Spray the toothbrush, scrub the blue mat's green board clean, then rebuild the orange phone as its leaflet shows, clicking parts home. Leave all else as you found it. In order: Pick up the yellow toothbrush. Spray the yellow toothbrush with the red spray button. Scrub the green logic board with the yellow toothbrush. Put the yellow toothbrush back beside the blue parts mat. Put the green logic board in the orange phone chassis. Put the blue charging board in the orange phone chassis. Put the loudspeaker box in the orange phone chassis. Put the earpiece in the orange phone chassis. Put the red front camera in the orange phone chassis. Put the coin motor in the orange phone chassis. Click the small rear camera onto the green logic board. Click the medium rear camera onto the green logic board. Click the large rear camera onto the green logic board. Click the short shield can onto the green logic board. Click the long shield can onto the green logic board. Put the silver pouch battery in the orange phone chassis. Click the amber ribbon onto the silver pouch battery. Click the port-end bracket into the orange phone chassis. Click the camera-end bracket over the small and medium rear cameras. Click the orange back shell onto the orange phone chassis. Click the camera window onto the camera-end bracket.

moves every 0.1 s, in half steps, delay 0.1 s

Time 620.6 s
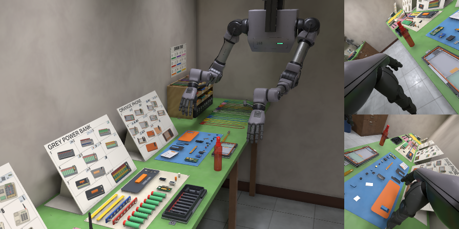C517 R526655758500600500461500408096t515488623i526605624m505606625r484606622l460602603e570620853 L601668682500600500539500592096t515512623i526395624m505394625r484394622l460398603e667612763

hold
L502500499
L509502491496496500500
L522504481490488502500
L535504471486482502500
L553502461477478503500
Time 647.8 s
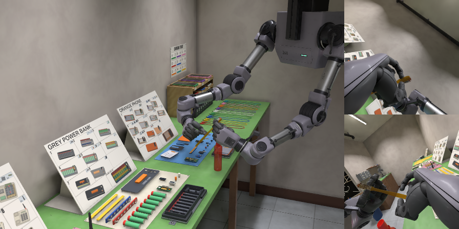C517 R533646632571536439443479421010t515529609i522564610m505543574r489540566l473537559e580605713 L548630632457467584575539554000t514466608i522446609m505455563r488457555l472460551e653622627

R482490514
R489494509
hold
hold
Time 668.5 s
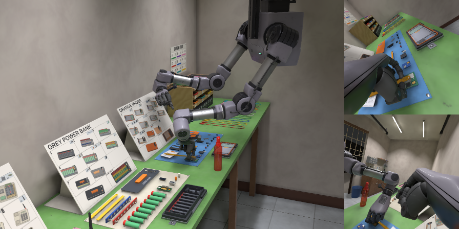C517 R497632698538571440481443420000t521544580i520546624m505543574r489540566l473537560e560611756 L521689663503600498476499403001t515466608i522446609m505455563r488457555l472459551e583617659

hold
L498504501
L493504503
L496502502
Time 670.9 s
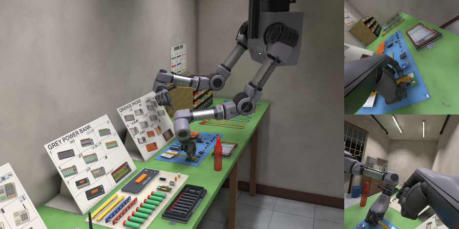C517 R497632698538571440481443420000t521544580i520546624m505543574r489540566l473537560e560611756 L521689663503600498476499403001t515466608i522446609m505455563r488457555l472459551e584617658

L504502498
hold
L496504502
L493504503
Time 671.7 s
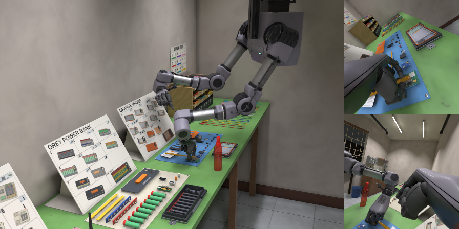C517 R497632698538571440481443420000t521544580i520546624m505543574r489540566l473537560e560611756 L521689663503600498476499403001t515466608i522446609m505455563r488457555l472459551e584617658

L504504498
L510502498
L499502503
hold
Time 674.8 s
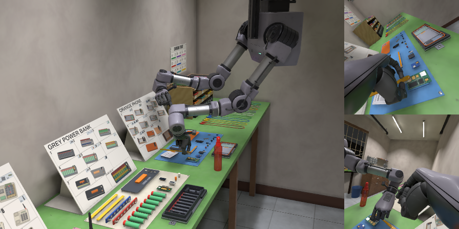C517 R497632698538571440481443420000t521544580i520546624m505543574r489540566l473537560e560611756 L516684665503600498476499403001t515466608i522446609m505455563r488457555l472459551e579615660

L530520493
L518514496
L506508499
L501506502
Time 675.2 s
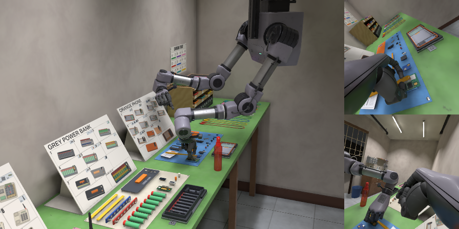C517 R497632698538571440481443420000t521544580i520546624m505543574r489540566l473537560e560611756 L522688664503600498476499403001t515466608i522446609m505455563r488457555l472459551e585618659

L500504500502502499500
L500500500
L500498500500500500500
hold
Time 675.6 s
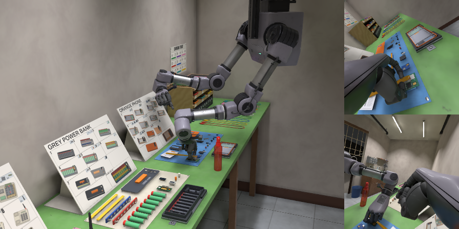C517 R497632698538571440481443420000t521544580i520546624m505543574r489540566l473537560e560611756 L522688664504600499475500403001t515466608i522446609m505455563r488457555l472459551e585618659

hold
hold
L500502500
L500504500
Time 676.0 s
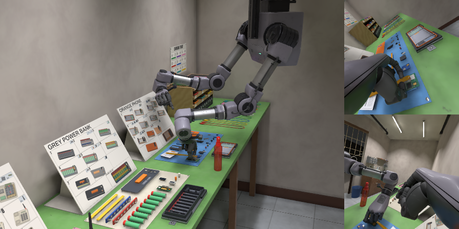C517 R497632698538571440481443420000t521544580i520546624m505543574r489540566l473537560e560611756 L522688664504600499475500403001t515466608i522446609m505455563r488457555l472459551e585618659

L500504500
L499504498
L500504500
L500504500
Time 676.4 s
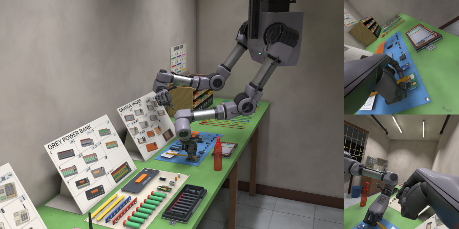C517 R497632698538571440481443420000t521544580i520546624m505543574r489540566l473537560e560611756 L522689664504600499475500403001t515466608i522446609m505455563r488457555l472459551e585618659

L496504502
L493504503
L502504499
L514504496
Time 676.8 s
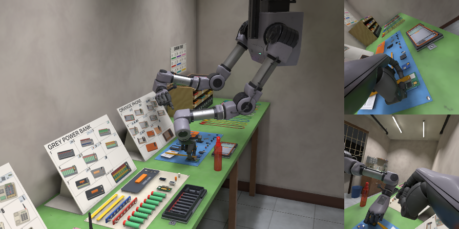C517 R497632698538571440481443420000t521544580i520546624m505543574r489540566l473537560e560611756 L521689664504600499475500403001t515466608i522446609m505455563r488457555l472459551e584617659

L506502499t504486494
L493504503
L496504502
L509504496
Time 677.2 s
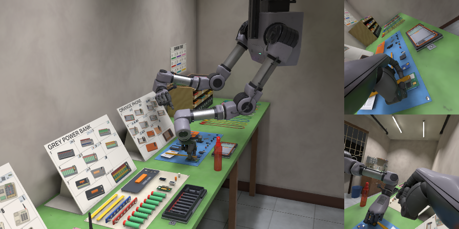C517 R497632698538571440481443420000t521544580i520546624m505543574r489540566l473537560e560611756 L521689664504600499475500403001t516466608i522446609m505455563r488457555l472459551e584618659

L506502499
L495504504
L498504501
L509504496
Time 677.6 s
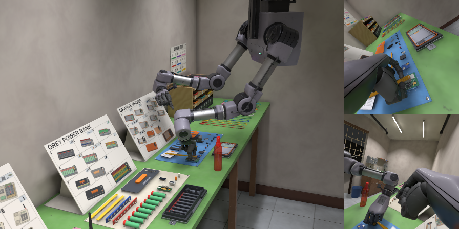C517 R497632698538571440481443420000t521544580i520546624m505543574r489540566l473537560e560611756 L522689664504600499475500403001t516466608i522446609m505455563r488457555l472459551e584618659

L504504498
L494504505
L499504503
L512504497
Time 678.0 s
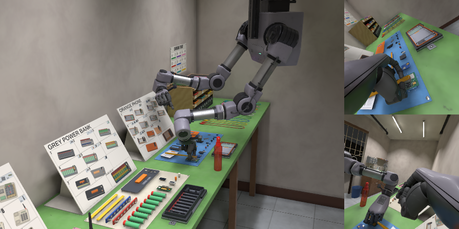C517 R497632698538571440481443420000t521544580i520546624m505543574r489540566l473537560e560611756 L521689664504600499475500403001t516466608i522446609m505455563r488457555l472459551e584618659

L505502498
L493502503
L496504502
L510504498
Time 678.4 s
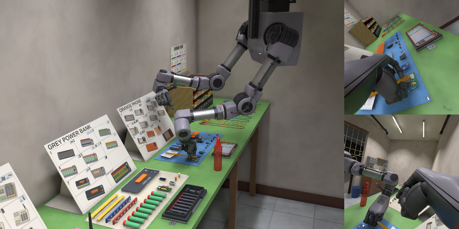C517 R497632698538571440481443420000t521544580i520546624m505543574r489540566l473537560e560611756 L521689664504600499475500403001t516466608i522446609m505455563r488457555l472459551e584618659

L506504499
L493504503
L498504501
L510502498
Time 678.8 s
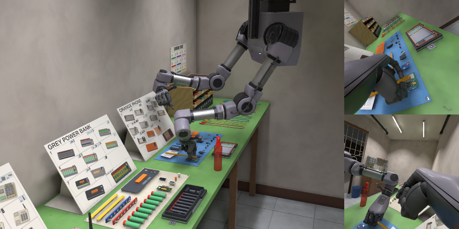C517 R497632698538571440481443420000t521544580i520546624m505543574r489540566l473537560e560611756 L521689664504600499475500403001t516466608i522446609m505455563r488457555l472459551e584618659

L506504499
L493504503
L496504502
L510502498
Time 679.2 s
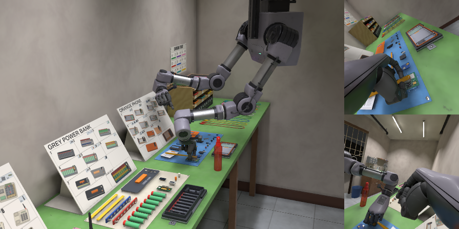C517 R497632698538571440481443420000t521544580i520546624m505543574r489540566l473537560e560611756 L521689664504600499475500403001t516466608i522446609m505455563r488457555l472459551e584618659

L506502499
L493504503
L496504502
L511504495
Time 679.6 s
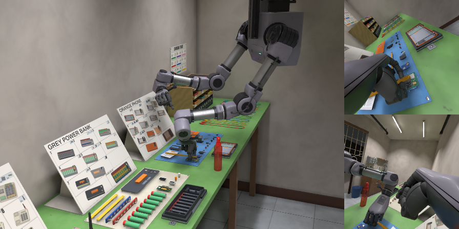C517 R497632698538571440481443420000t521544580i520546624m505543574r489540566l473537560e560611756 L521689664504600499475500403001t516466608i522446609m505455563r488457555l472459551e584618659

L511502495
L500502500
hold
L497504503
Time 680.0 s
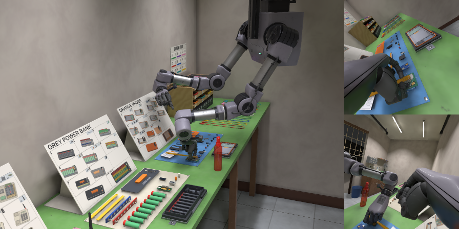C517 R497632698538571440481443420000t521544580i520546624m505543574r489540566l473537560e560611756 L523689664504600499475500403001t516466608i522446609m505455563r488457555l472459551e585618659

hold
hold
hold
L491488504
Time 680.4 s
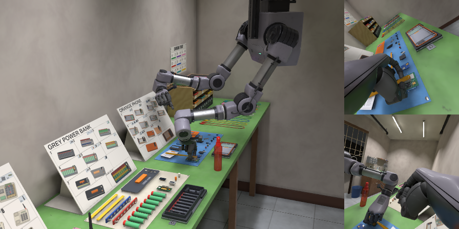C517 R497632698538571440481443420000t521544580i520546624m505543574r489540566l473537560e560611756 L522689664504600499475500403001t516466608i522446609m505455563r488457555l472459551e585618659

L482472508
L472468510
L469474509
L477484508
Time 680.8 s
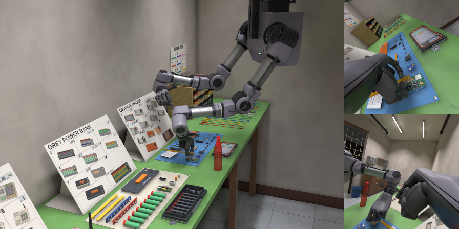C517 R497632698538571440481443420000t521544580i520546624m505543574r489540566l473537560e560611756 L518684666503600499475500403001t516466609i522445609m505455563r488457555l472459551e582617660

L486490504498500501500
L495496502
hold
hold
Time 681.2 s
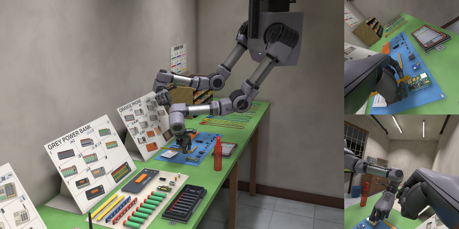C517 R497632698538571440481443420000t521544580i520546624m505543574r489540566l473537560e560611756 L515683667503600498475499403001t516466609i522445609m505455563r488457555l472459551e579615661

hold
hold
Rt500500502i500505501
Rt499499517i501519505 Lt502487493i499512492
